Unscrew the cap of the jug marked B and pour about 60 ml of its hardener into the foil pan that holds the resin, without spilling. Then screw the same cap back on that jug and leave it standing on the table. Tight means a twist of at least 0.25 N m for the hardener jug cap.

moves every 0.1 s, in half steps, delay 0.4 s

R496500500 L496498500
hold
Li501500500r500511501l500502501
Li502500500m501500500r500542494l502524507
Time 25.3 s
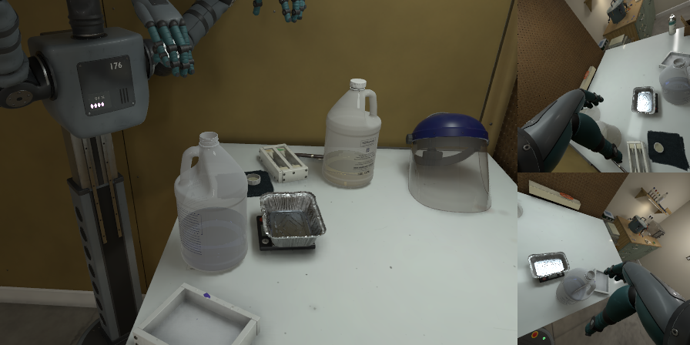C529 R457556464500600500566500425096t515488623i521606624m504606625r487607622l472604602e390516438 L509541519500600500434500575096t515512623i521394624m504394625r487393622l472396602e474537582

L496500502m502500500r502564467l506554496
Li502500500r503553448l507562468
Lr502525452l504540454
hold
Ll501500485
Li500502501r500500497l501500494
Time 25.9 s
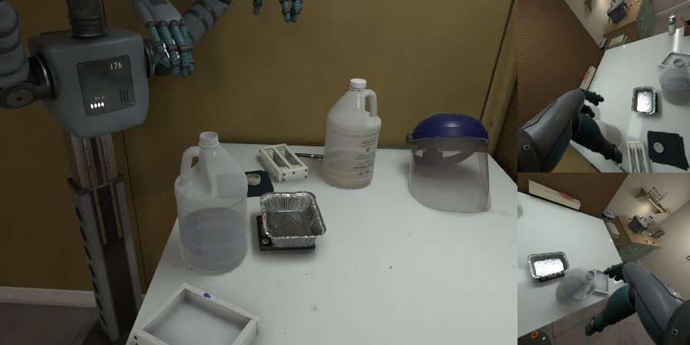C529 R457556464500600500566500425096t515488623i521606624m504606625r487607622l472604602e390516438 L509541519500600500434500575096t515512623i523395624m505394625r488435615l474421609e474537582

L506496497502490500500t500494501i500509501m500506500l501500496
L521490491506476501500t500489501i500514501m500512500
L532488488506468501500t500489501i500512500m500512500
L536490488506464501500t500488500i500504499m500512500
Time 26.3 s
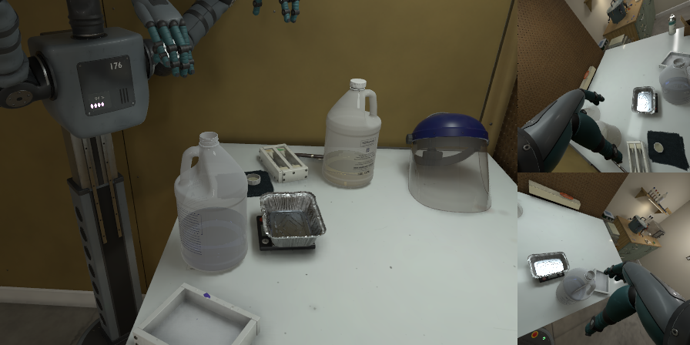C529 R457556464500600500566500425096t515488623i521606624m504606625r487607622l472604602e390516438 L509541519500600500434500575096t515512623i524395624m506394625r490460567l478461563e474537582

L539494495506464503500t500494500i500503500m500505500
L540498499504464500500t500498500i500501500m501500500
L544502505502464500500t500491501i500507501m500504500r500500499l500500499
L547504510502464500500t500498500i500502500m500502500r500500501l501500500
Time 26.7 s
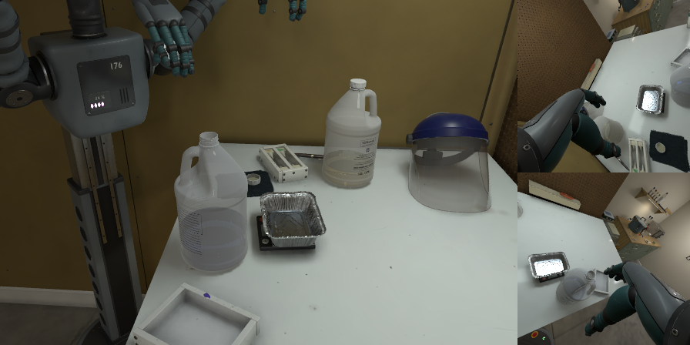C529 R457556464500600500566500425096t515488623i521606624m504606625r487607622l472604602e390516438 L514540517499600503424497564082t515503624i524408626m506404625r490460566l479461560e472531578

L549506514502464500500t500492500i500503500m500504500r500500499l500500499
L550510518502464498500t500503500i500498500m501500500r500500501l500500501
L552514522500464498500m501500500
L551518526500464498500t500504500m500499500
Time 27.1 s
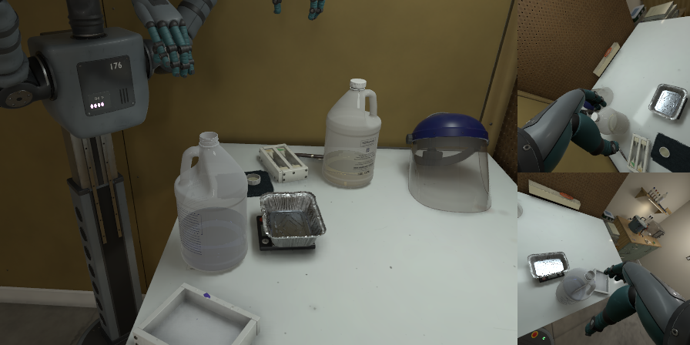C529 R457556464500600500566500425096t515488623i521606624m504606625r487607622l472604602e390516438 L523539517496600506409494540071t515496624i524411625m506409625r490460565l479461560e471524571

L553524531498464500500l501500500
L552526533498464500500
L550528534498464498500
L548530534498464498500
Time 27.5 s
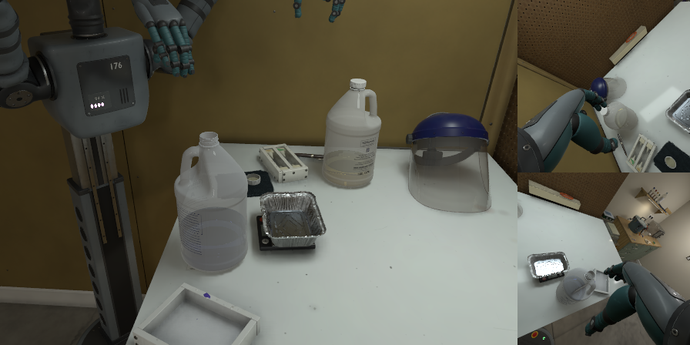C529 R457556464500600500566500425096t515488623i521606624m504606625r487607622l472604602e390516438 L537542521494600505401493510068t515494625i524412626m507412625r490460566l478461560e474521565

L544532534498464500500
L543532531498464500500
L537530529498464498500
L531530526498464498500
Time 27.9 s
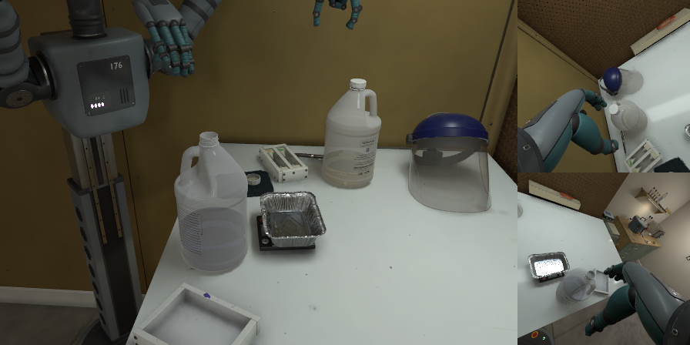C529 R457556464500600500566500425096t515488623i521606624m504606625r487607622l472604602e390515438 L548548528493600502401493485069t515495625i524411626m506411625r490460566l479461560e477522562

L528528521498464498500
L524528517500466498500
L519526510502466498500
L513522506502464496500
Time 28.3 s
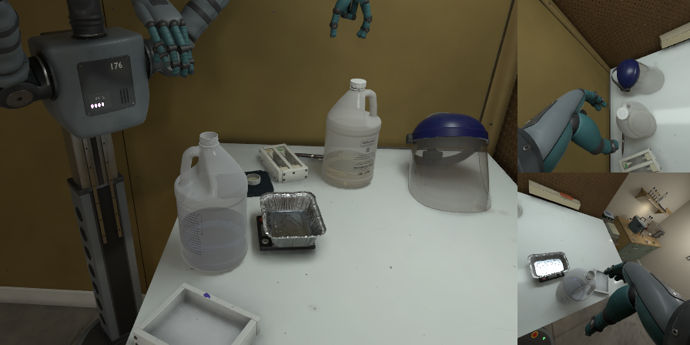C529 R457556464500600500566500425096t515488623i521606624m504606625r487607622l472604602e390515438 L559555534492600498409492459069t515495625i524411626m506411625r490460566l479461560e482524557

L510520501502464496500
L506518499502464498500
L502516496504464498500
L501514492504464497500
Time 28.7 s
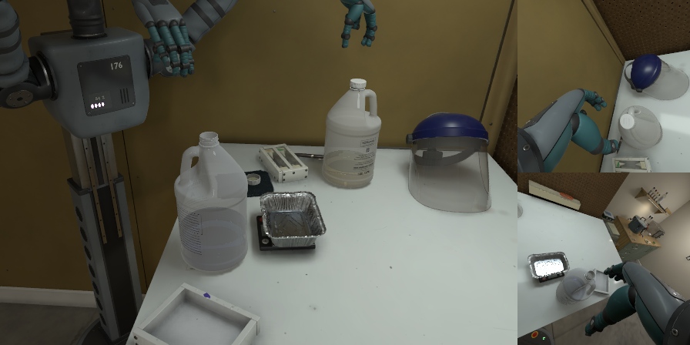C529 R457556464500600500566500425096t515488623i521606624m504606625r487607622l472604602e390515438 L566562538494600496426493433069t515495625i524411626m506411625r490460566l479461560e488526549

L497514488504466497500
L496512485504466497500
L493508489504474497500
hold
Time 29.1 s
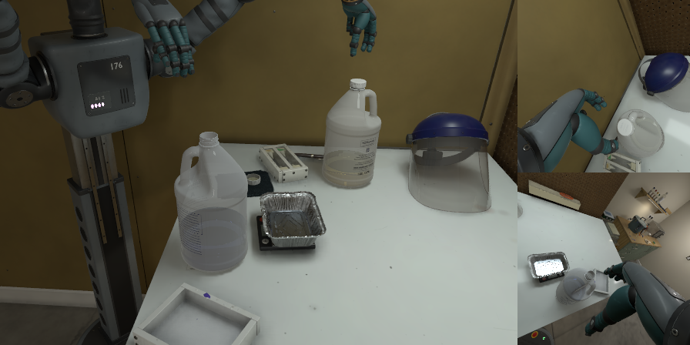C529 R457556464500600500566500425096t515488623i521606624m504606625r487607622l472604602e390515438 L568566538497600497445496417069t515495625i524411626m506411625r490460566l479461560e492528542

hold
hold
hold
hold
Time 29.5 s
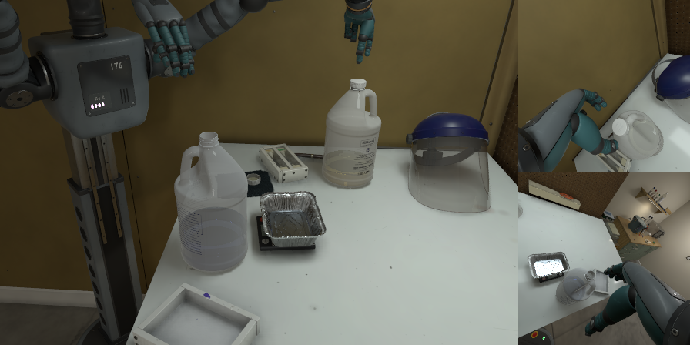C529 R457556463500600500566500425096t515488623i521606624m504606625r487607622l472604602e390515438 L568569535500600500467500406069t515495625i524411626m506411625r490460566l479461560e496533532

L492498501
L490498501
hold
hold
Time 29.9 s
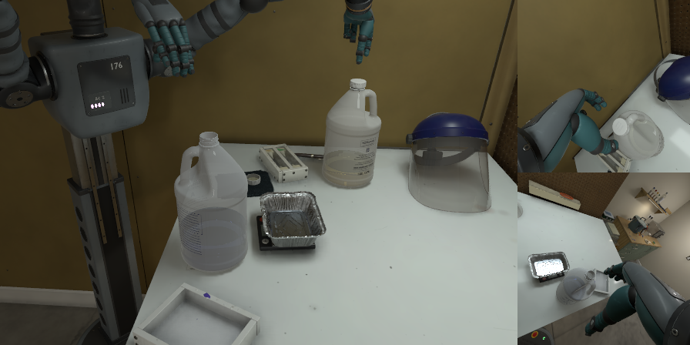C529 R457556464500600500566500425096t515488623i521606624m504606625r487607622l472604602e390515438 L568569536500600500467500406069t515495625i524411626m506411625r490460566l479461560e496533532

hold
L494502499i500499500m500501500
L491514495t500498500
L489528489t500489500i500504500m500505500r500500498l500500498
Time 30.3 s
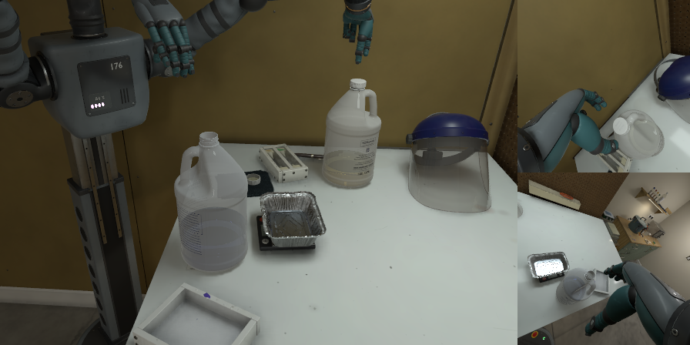C529 R457556464500600500566500425096t515488623i521606624m504606625r487607622l472604602e390515438 L568569535500600500467500406069t515495625i524411626m506411625r490460566l479461560e495532533

L490532487t500497500i500503500m500502500r501500500l500500499
L489530489t500499500m500502500r500500501
L491528491t500497500i500501500m500503500r500499500
L491524491t500501500m500501500r499500500l500500501
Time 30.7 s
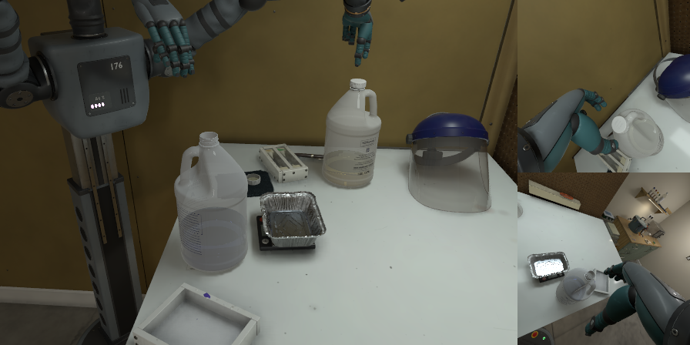C529 R457556464500600500566500425096t515488623i521606624m504606625r487607622l472604602e390515438 L567571534500600500467500406068t515494625i524411626m506412625r490460566l479461560e495532533

L491520491t500498500m500502500e508512503
L491514493t500502500i500501500m500499500
L494508497
hold
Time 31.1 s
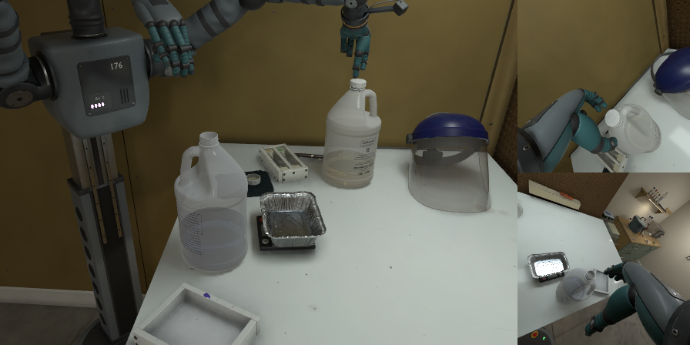C529 R457556464500600500566500425096t515488623i521606624m504606625r487607622l472604602e390515438 L566579532500600501467501406058t515488625i524414626m506416625r490459566l479461559e495532535

hold
hold
L494498501
hold
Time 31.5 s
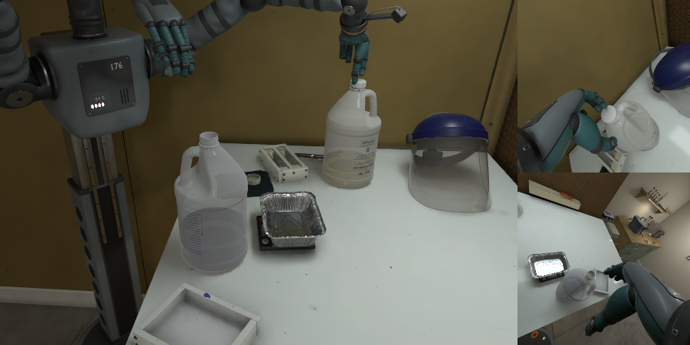C529 R457556464500600500566500425096t515488623i521606624m504606625r487607622l472604602e390516438 L566581531500600500467500406060t515490625i524415626m506415625r490460566l478461560e495532536

L496504502
L496508502
L496510500
L496510500
L494510501
L496498502
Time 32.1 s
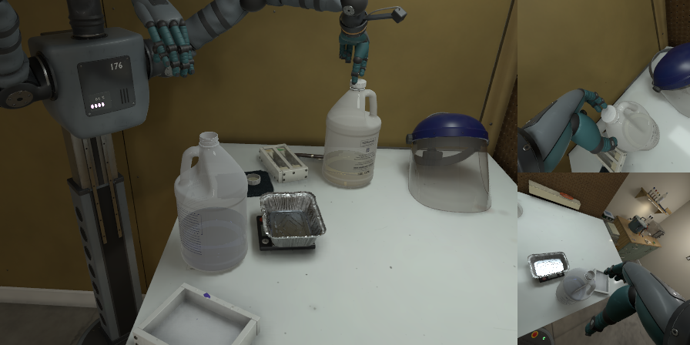C529 R457556464500600500566500425096t515488623i521606624m504606625r487607622l472604602e390515438 L566581531500600500467500406060t515490625i524415626m506415625r490460566l478461560e495533536

L496498502
hold
hold
Lm500501500
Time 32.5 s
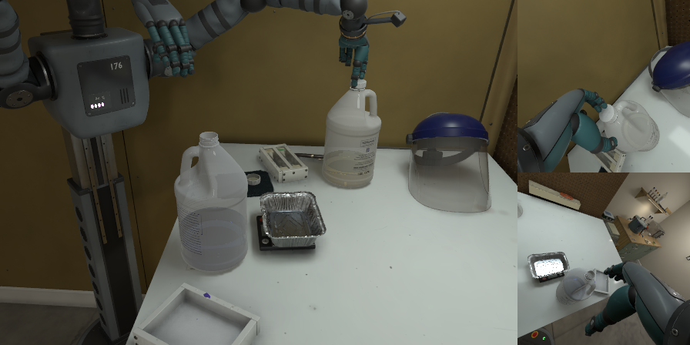C529 R457556464500600500566500425096t515488623i521606624m504606625r487607622l472604602e390515438 L566583531500600501467501406060t515490625i524415626m507415625r490460566l478461560e496533537

Li500501499
hold
L497496508498498500500
L502494518i500499500
L507498527
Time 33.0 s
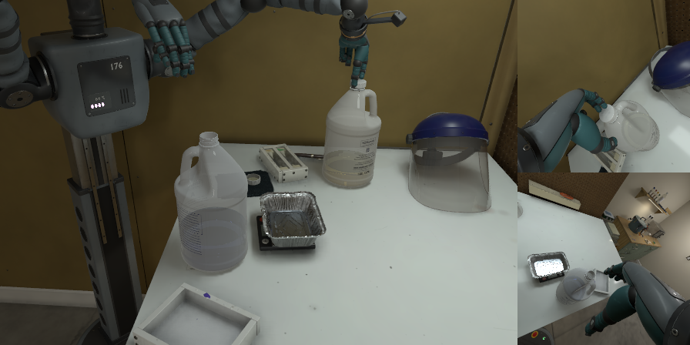C529 R457556464500600500566500425096t515488623i521606624m504606625r487607622l472604602e390516438 L566583531500600501467501406060t515490625i524415626m506415625r490460566l478461560e496533537

L507504529i500500501m500501500
L502514518
L497520506i500501500
L496516500
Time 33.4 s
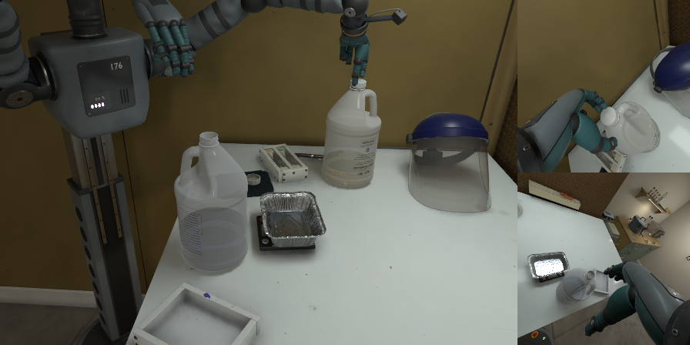C529 R457556464500600500566500425096t515488623i521606624m504606625r487607622l472604602e390516438 L567582533500600500468500405059t515490625i524416625m506416625r490460566l478461560e496533537

hold
hold
Lt500499500i500502500m500502500
Lt500493500i500508500m500508500
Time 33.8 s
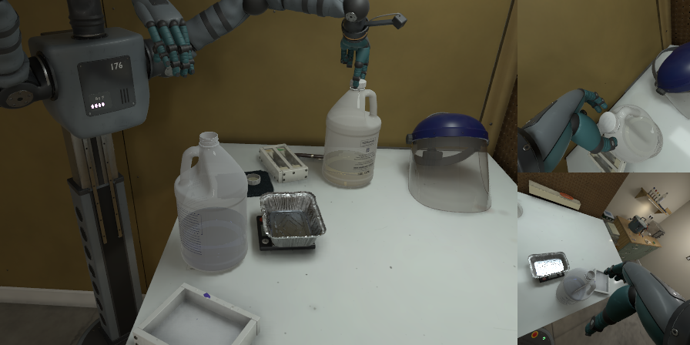C529 R457556464500600500566500425096t515488623i521606624m504606625r487607622l472604602e390516438 L568586536500600500468500405059t515490625i524416625m506417625r490460566l478461560e497535540

Lt500489500i500512500m500512500
Lt500489500i500512500m500512500
Lt500489500i500512500m500512500
Li500501500m500501500
L494498499t501487497i499506498m500506497r500500499l500500499
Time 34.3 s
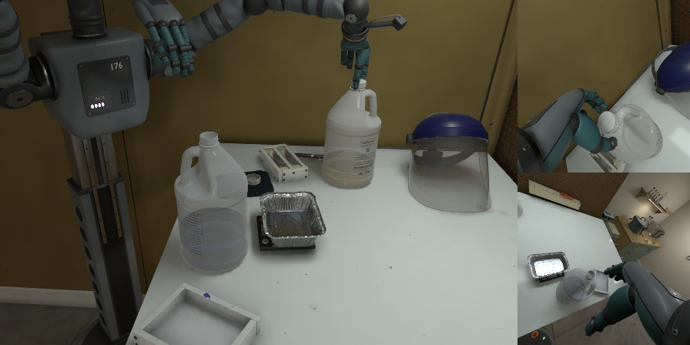C529 R457556464500600500566500425096t515488623i521606624m504606625r487607622l472604602e390516438 L568586536500600500468500405055t515489625i524419625m506419625r490460566l478461560e497535539

Lt503471491i498513496m499513494r500500497l501500497
Lt504460483i497522493m499521491
Lm499520492r500500497
Lt505461484i497524493m499523491r500500497l501499497
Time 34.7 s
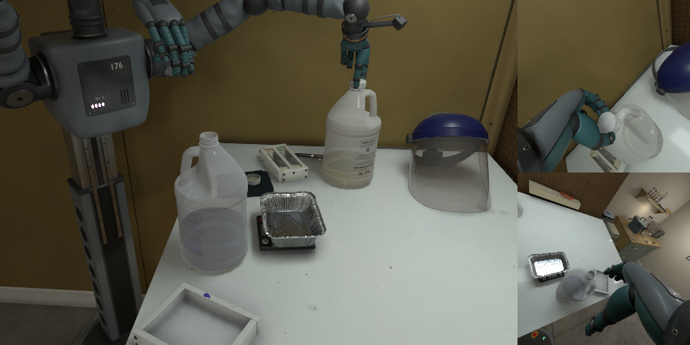C529 R457556464500600500566500425096t515488623i521606624m504606625r487607622l472604602e390516438 L568586536500600500468500405037t515480625i524428626m506429626r490460566l478461560e497535540

Lt505461484
Lr500500497
Lt505460483r500499497l500500498
hold
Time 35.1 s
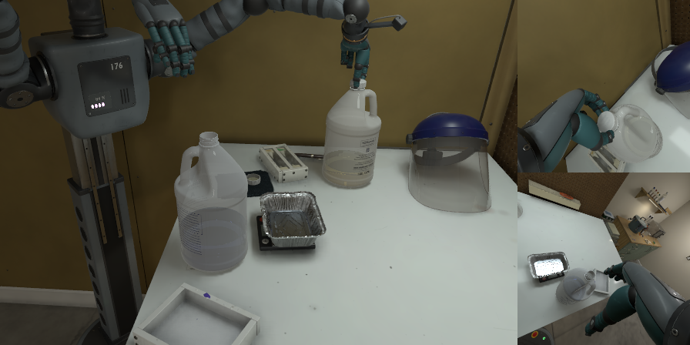C529 R457556463500600500566500425096t515488623i521606624m504606625r487607622l472604602e390516438 L568586536500600500468500405034t515477624i524428625m506429625r490460563l479461557e497535540

Lm501521492r500499497l500500498
L494494501
hold
Lr500499499l500499499
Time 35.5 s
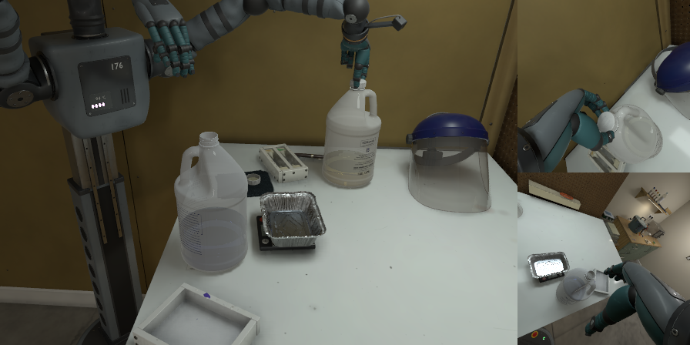C529 R457556464500600500566500425096t515488623i521606624m504606625r487607622l472604602e390515438 L568586536500600500467500405033t514478624i524429625m504430625r490460559l479460553e497535540

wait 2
L496494500500528500500r500499499l500499499
L496494500500556500500
L494496501498566500500
L494496501498566500500
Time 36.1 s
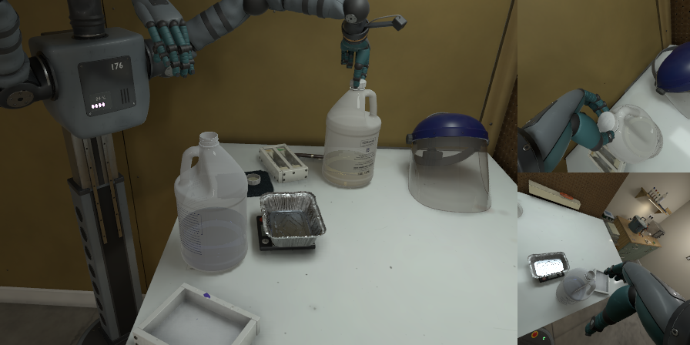C529 R457556464500600500566500425096t515488623i521606624m504606625r487607622l472604602e390515438 L568586536500600500468500405033t515478624i524429625m506430625r490458557l478459551e497535540

L494496499500566500500
L496496500500566500500
L496496500500566500500e485526557
L496496500498566500500t501460483r499499500
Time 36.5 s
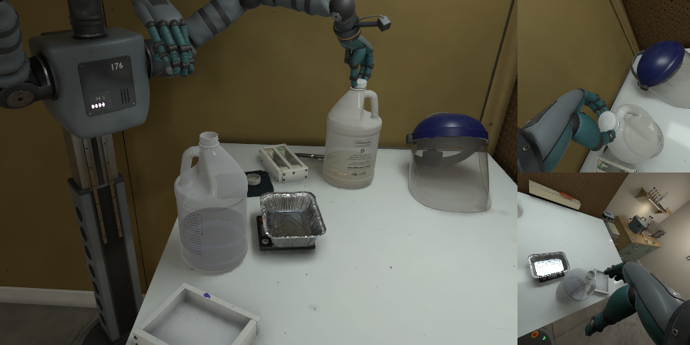C529 R457556464500600500566500425096t515488623i521606624m504606625r487607622l472604602e390515438 L568586536500600500433499426033t517478624i524429625m506431625r490458556l478458551e493533551

L496496500498566500500
L494496501500566500500
L494496501500566500500
L496496502500568500500t500459483
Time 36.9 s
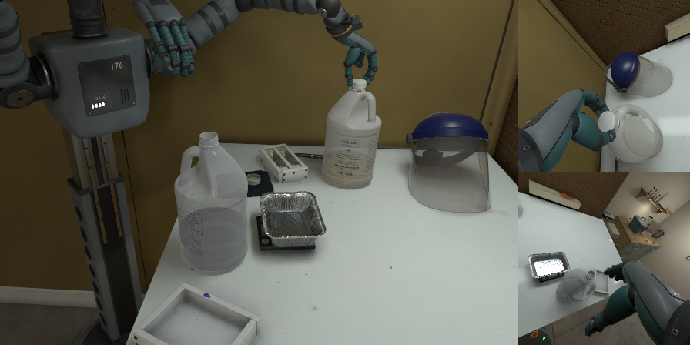C529 R457556464500600500566500425096t515488623i521606624m504606625r487607622l472604602e390516438 L568586536500600500405500468033t518478624i524428625m506431625r490458556l478458551e489537566

L494496499500568500500
L494496501500566500500
L492496501502566500500
L492496501502566500500
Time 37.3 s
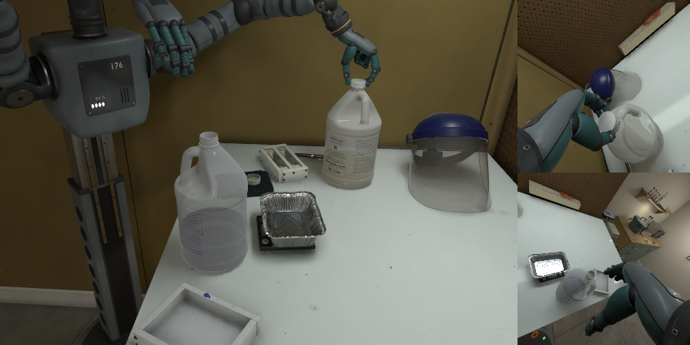C529 R457556464500600500566500425096t515488623i521606624m504606625r487607622l472604602e390516437 L568586536500600500403500525033t517478624i524429625m506431625r489457556l478458551e488550576

L492496501502562500500t502460484
L492496501500556500500
L492494499500542500500
L492494497500522500500t502462485i497521494m500519492
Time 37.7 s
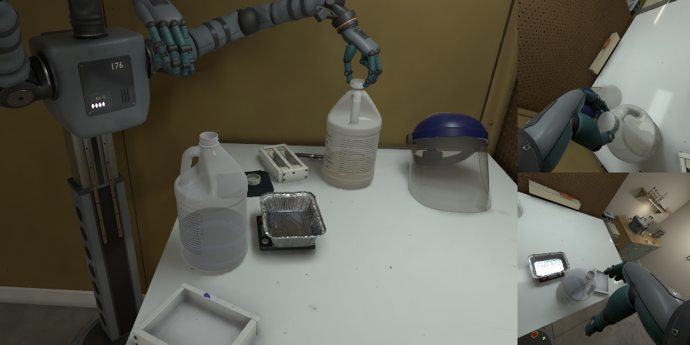C529 R458556464500600500566500425096t515488623i521606624m504606625r487607622l472604602e390516437 L569586536499600500427499568033t515478624i524429625m506431625r489457556l478458551e492554573

hold
Lt503464486i497519494m500518492
Lt504463486i497520494m500519492
L490500501
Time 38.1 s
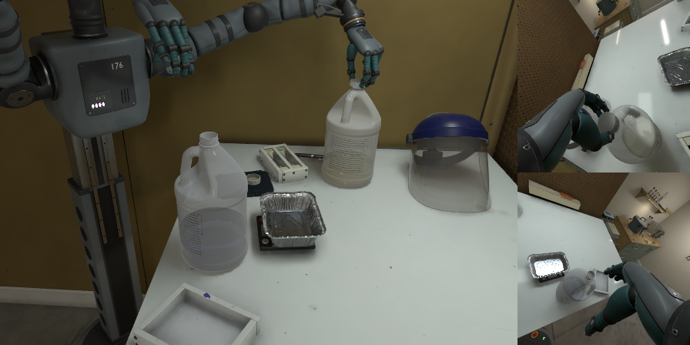C529 R458556464500600500566500425096t515488623i521606624m504606625r487607622l472604602e389516437 L569586536499600500451500587033t513478624i524429625m506430626r489457556l478458551e496550565

L490510501t504462486
L490522501
L490532501502500500500
L490536503504494502500t506461485i497520494
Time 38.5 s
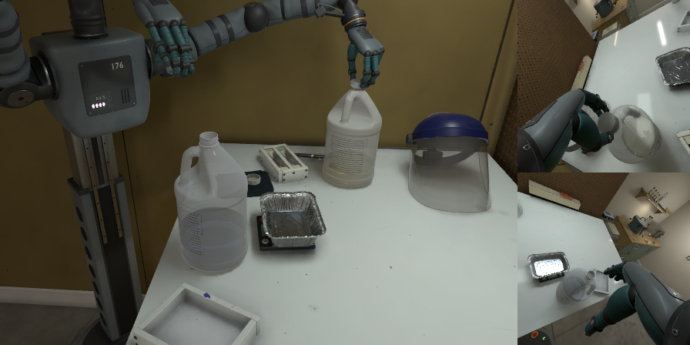C529 R457556464500600500566500425096t515488623i521606624m504606625r487607622l472604602e389515437 L569586536500600500451500587034t513478624i524430625m506430625r489457556l478458551e496550565

L491536505503480504500t508460484i497521494m499521492
L491536505503470506500t508459484e486528533
L490536503503468506500e486528531
L490538503503466506500
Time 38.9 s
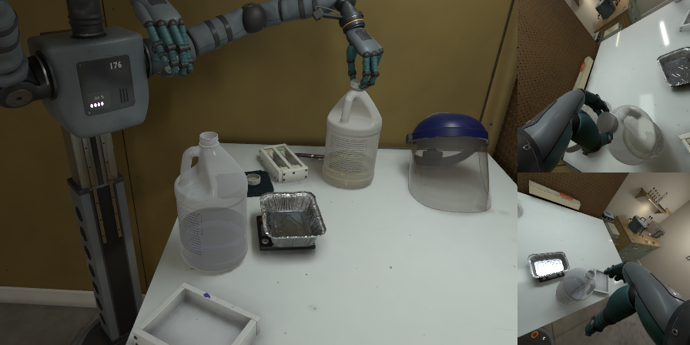C529 R457556464500600500566500425096t515488623i521606624m504606625r487607622l472604602e390515437 L568587535502600499449502586033t511478624i524430625m506429625r489457556l478458551e495552567

L492538503503466506500
L492536501503466506500
L492536499503466506500
L492538497503466508500
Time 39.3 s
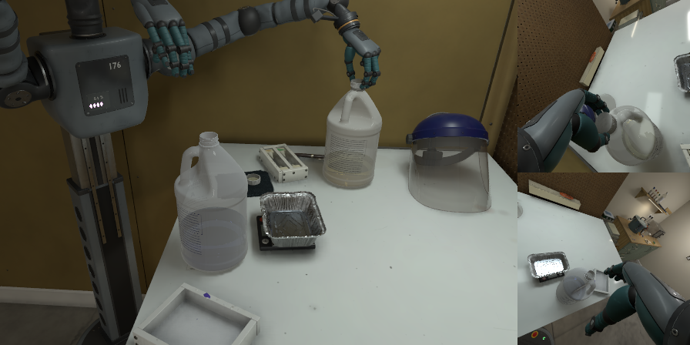C529 R457557463500600500566500425096t515488623i521606624m504606625r487607622l472604602e390516438 L568587535502600499433502574032t504477623i524431625m506428625r489457556l478458551e492554572

L494536497505466509500t520462486
L494536497505464509500t521464488i497516495
L494536497503464508500t523466490i497514496m498521493
L496536500503464508500t524468491i498512496
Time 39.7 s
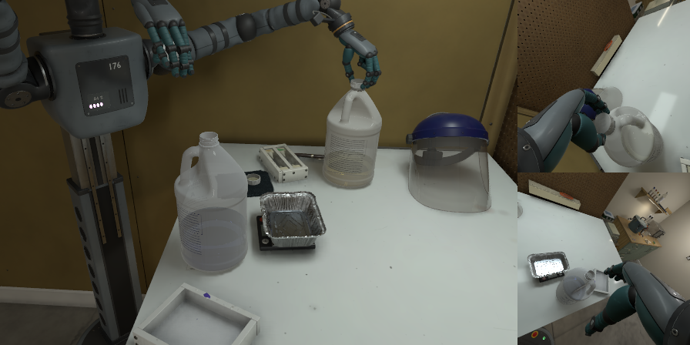C529 R457556464500600500566500425096t515488623i521606624m504606625r487607622l472604602e390516438 L568588534503600498415504552029t496475621i524434624m508428625r489457556l478458551e490559577

L496536502503464508500t526471493i498509497m497519494
L496536502503462508500t526473495i498508497m497517495
L496534502503462508500t526475496i498506498m497516496
L498534502503462508500
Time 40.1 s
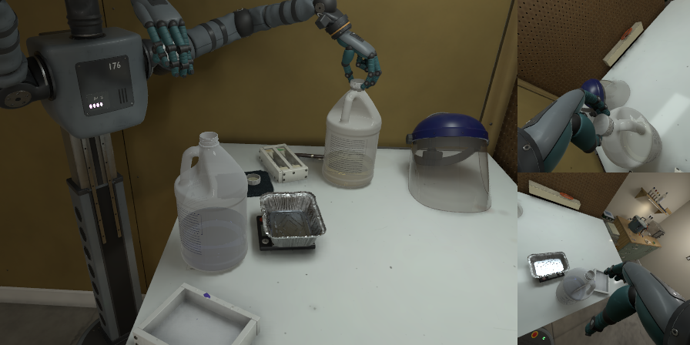C529 R457556464500600500566500425096t515488623i521606624m504606625r487607622l472604602e390516438 L568588533503600498406503533026t490474619i524438624m509429624r489457556l478458551e489557577

L498534502503462508500
L496534502501470506500
L496534502501484506500t526473495m498517495
Lt525470494i497509498m499518495
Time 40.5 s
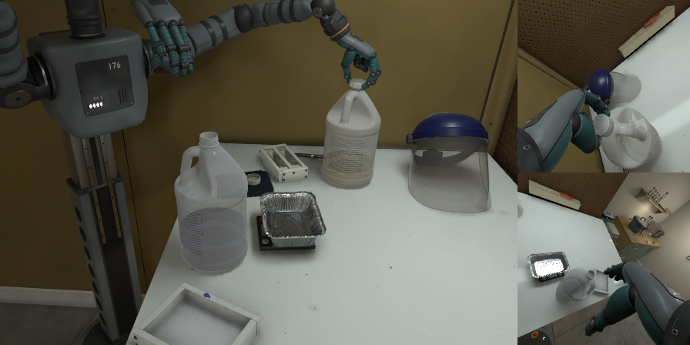C529 R457556464500600500566500425096t515488623i521606624m504606625r487607622l472604602e390516438 L568588533503600499400503508025t489474619i524439623m507429624r489457556l478458551e489553576

Lt523466491i497511497m499520494
Lt522462488i497514496m499522493
L494524501t521461487i497516495m499522492
L493502509
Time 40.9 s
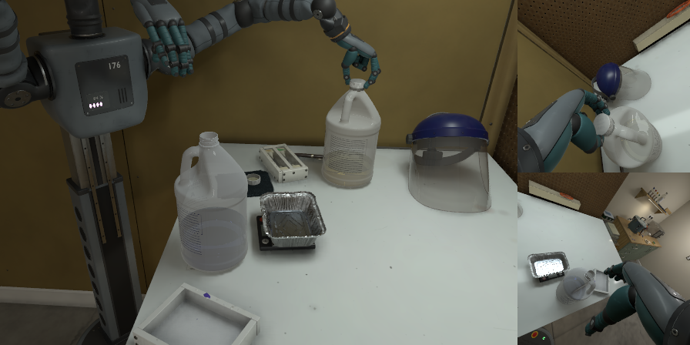C529 R457556464500600500566500425096t515488623i521606624m504606625r487607622l472604602e390516438 L569588534502600500400502492029t495476621i524435624m506429625r489457556l478458551e490549573

L494490513t511477495i498509497m500513496
L493492509t498497499i500502499m499501500
Lt494499499i500501500m499499500
Lt495500499i500500499m500498500
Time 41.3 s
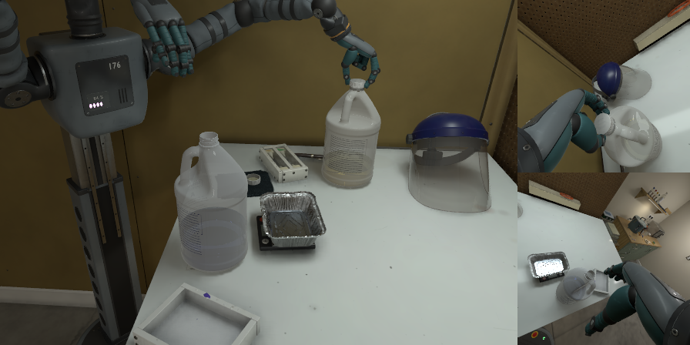C529 R457556464500600500566500425096t515488623i521606624m504606625r487607622l472604602e390516438 L568587534501600500400501491030t498477621i524434624m507429625r489457556l478458551e490549573

L493494505t497500499i499499500m500498500
Lt499501499i500498500m500497500
Lt506507501i499491501m500492500r500501502l500501501
Lt512509502i499485500m500491499r500500504l501502505
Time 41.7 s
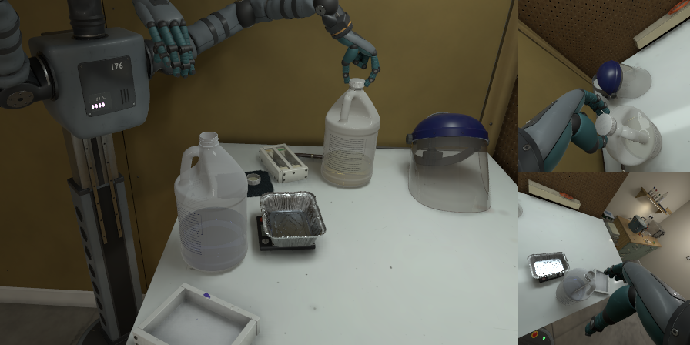C529 R458556463500600500566500425096t515488623i521606624m504606625r487607622l472604602e390516438 L568587535500600500400499491034t497480622i525433625m506428626r489457556l478458551e489549573

L494500499t515507503i499488501m500494500r500501504l501502504
Lt512503502i500494500m500498500r501503505l501502504
Lt507501501r501503504l500501504
Lt504500500i500501500r500501504
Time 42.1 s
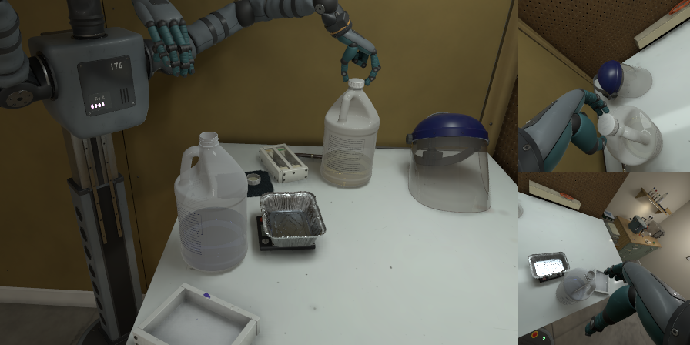C529 R457556464500600500566500425096t515488623i521606624m504606625r487607622l472604602e390516438 L568586536499600500400499491047t501485622i524424625m506421625r490458558l478459552e489548573

L496500502500518500500r500499503l500499503
L496500502500554500500r500500502l501500502
L496500502500580500500t501500500r500500502
L496500502500584500500
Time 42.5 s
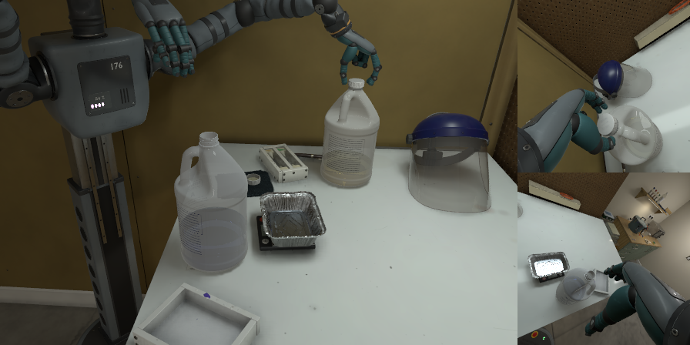C529 R457556464500600500566500425096t515488623i521606624m504606625r487607622l472604602e390516438 L568586536499600500400499491055t513488624i524418625m506419625r490460563l478461557e489548573

L494500501500582500500
L494500499500572500500
L494498499500560498500
L494496499500556498500
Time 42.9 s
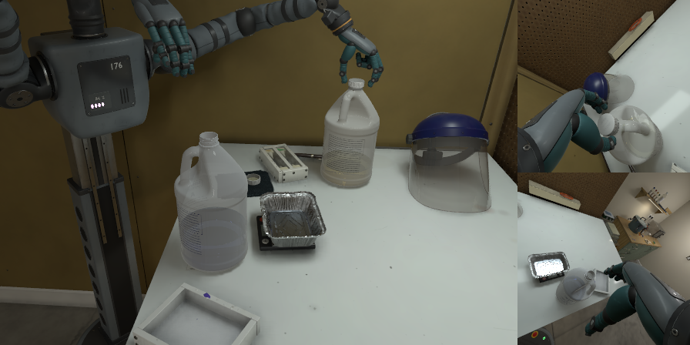C529 R457556464500600500566500425096t515488623i521606624m504606625r487607622l472604602e390516438 L568586536499600500409499541054t515488624i524419625m506419625r490460566l479461559e490557576

L494496499500546498500
L496498498498524498500
L494500499
hold
